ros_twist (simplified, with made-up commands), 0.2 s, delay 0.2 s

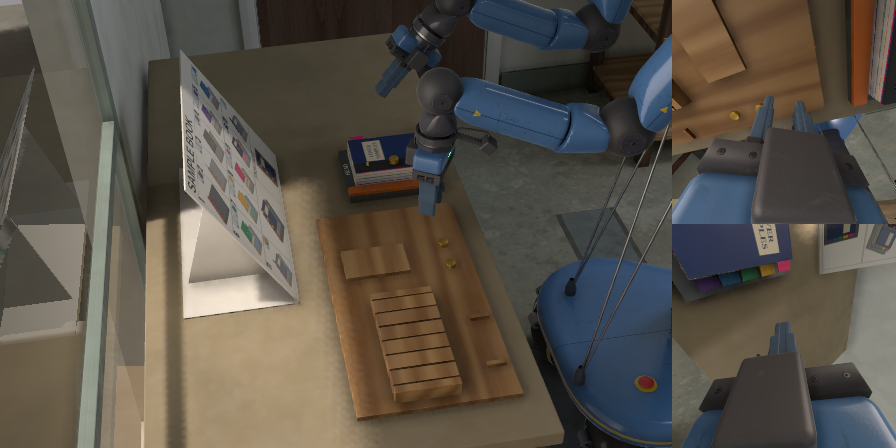R 603 -168 109, 64 6 -76, 77 0 64, 0. L 578 149 67, 6 1 -100, -48 -87 -4, 30. Base. Camera 877 1413 1109, -8 -76 -64, -99 14 -5

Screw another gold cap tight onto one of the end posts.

right_twist: {linear: {x: 0.000, y: 0.000, z: 0.000}, angular: {x: 0.00, y: 0.00, z: 0.00}}
right_gripper: {position: 0.000}
left_twist: {linear: {x: -0.019, y: 0.074, z: -0.035}, angular: {x: -0.05, y: 0.03, z: 1.22}}
left_gripper: {position: 0.030}
cmd_vel: {linear: {x: 0.000, y: 0.000}, angular: {z: 0.00}}
